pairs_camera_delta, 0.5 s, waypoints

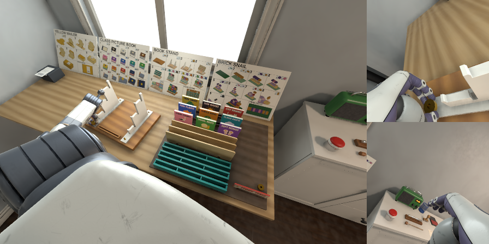R 594 190 323, 32 18 93, 50 -86 0, 96, tips 15 -12 123, 21 106 124, 4 106 125, -13 107 122, -28 104 102. L -537 0 885, 0 61 80, 99 13 -9, 17, tips 16 -27 124, 24 -59 125, 5 -60 125, -10 -40 61, -21 -40 55. Base. Head 37 52. Camera 749, 0 -61 -79

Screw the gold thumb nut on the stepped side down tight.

R: position x=-1 y=+0 z=+0 rotation rx=-0.1 ry=+0.1 rz=-0.1 thumb thumb_x=+0 thumb_y=+0 thumb_z=+0 index index_x=+0 index_y=+0 index_z=+0 middle middle_x=+0 middle_y=+0 middle_z=+0 ring ring_x=+0 ring_y=+0 ring_z=+0 little little_x=+0 little_y=+0 little_z=+0 | L: position x=+0 y=+2 z=+1 rotation rx=+0.0 ry=+14.0 rz=+17.7 grip=-14 thumb thumb_x=+0 thumb_y=-33 thumb_z=-13 index index_x=-3 index_y=+16 index_z=-7 middle middle_x=+0 middle_y=+16 middle_z=-8 ring ring_x=+0 ring_y=-1 ring_z=-3 little little_x=+0 little_y=+0 little_z=-2 | base forward=+0 left=+0 turn_left=+0.0
